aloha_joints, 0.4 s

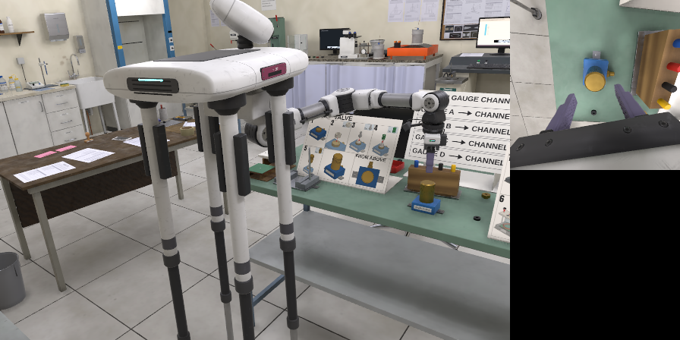R joints 29 100 87 81 81 95 147, 438 -550 168, 0 1 -100, 98 21 0, 66. Torso joints 673. Base. Camera -995 -805 696, 77 53 -35, 54 -84 -7
[0.510, 1.741, 1.515, 1.410, 1.408, 1.657, 2.572, 0.60, 0.673, 0.000, 0.000, 0.000]

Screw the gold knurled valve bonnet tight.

done
